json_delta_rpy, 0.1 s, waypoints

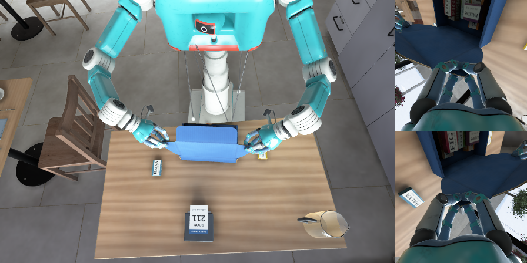R 576 -152 176, 19 69 -70, 75 36 56, 0, tips 0 -7 122, 8 0 123, 0 7 123, -7 0 123. L 575 150 174, 18 -68 -71, -75 37 -55, 0, tips 0 6 123, 7 0 123, 0 -7 123, -7 0 122. Base. Camera 860 60 918, -41 -12 -90, -9 99 -9

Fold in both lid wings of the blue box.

{"right": {"position": {"x": -17.6, "y": 5.4, "z": 0.7}, "rotation": {"roll": 1.0, "pitch": 3.7, "yaw": -21.4}, "thumb": {"thumb_x": 0.0, "thumb_y": 21.5, "thumb_z": -16.2}, "index": {"index_x": -30.4, "index_y": 0.0, "index_z": -27.4}, "middle": {"middle_x": 0.0, "middle_y": -31.9, "middle_z": -27.6}, "ring": {"ring_x": 31.0, "ring_y": 0.0, "ring_z": -27.0}}, "left": {"position": {"x": -17.4, "y": -6.9, "z": -0.5}, "rotation": {"roll": -0.2, "pitch": 3.2, "yaw": 21.8}, "thumb": {"thumb_x": 0.0, "thumb_y": -23.7, "thumb_z": -17.3}, "index": {"index_x": -30.7, "index_y": 0.0, "index_z": -26.6}, "middle": {"middle_x": 0.0, "middle_y": 32.9, "middle_z": -28.5}, "ring": {"ring_x": 29.3, "ring_y": 0.0, "ring_z": -24.4}}, "base": {"forward": -0.2, "left": 0.0, "turn_left": 0.0}}
